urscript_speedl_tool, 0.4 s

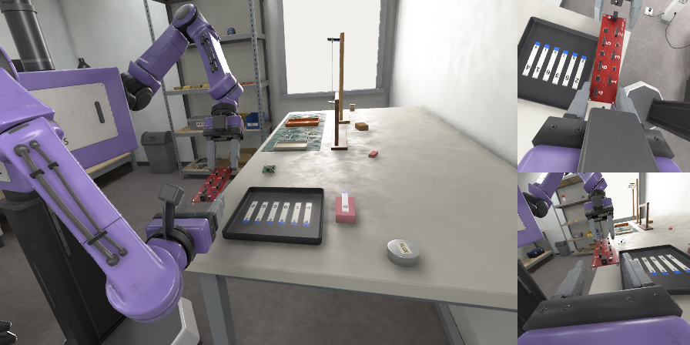R -134 241 476, 13 0 99, 99 0 -13, 66. L -110 228 646, -8 80 -60, -99 0 13, 49. Camera 330, -3 37 93, 100 9 0

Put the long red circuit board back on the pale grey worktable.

speedl(in_tool([0.056, 0.000, -0.158, 0.00, 0.00, 0.00]), a=5) # right
rq_move(75) # right
speedl(in_tool([-0.108, -0.119, -0.154, 0.16, -0.02, -0.21]), a=5) # left
rq_move(149) # left
